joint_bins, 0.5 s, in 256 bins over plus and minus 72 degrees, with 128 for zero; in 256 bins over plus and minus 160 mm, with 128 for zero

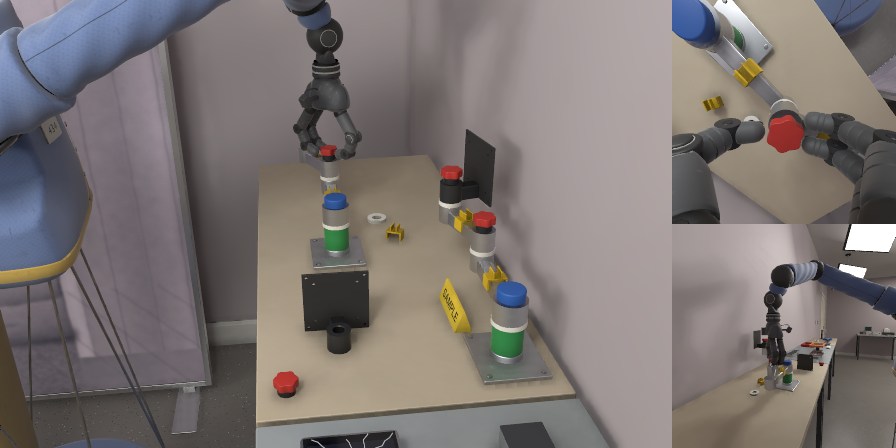R joints 120 9 -114 103 -66 24 55, 697 98 164, 0 -2 -100, -61 79 -1, 41, tips 0 -32 158, 15 31 160, -15 31 161. Torso joints 651. Base. Camera 447 -1354 712, 16 88 -44, 98 -19 -3

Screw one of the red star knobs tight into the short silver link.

134 125 121 129 137 132 40 68 128 129 129 128 128 128 128 128 128 128 128 128 128
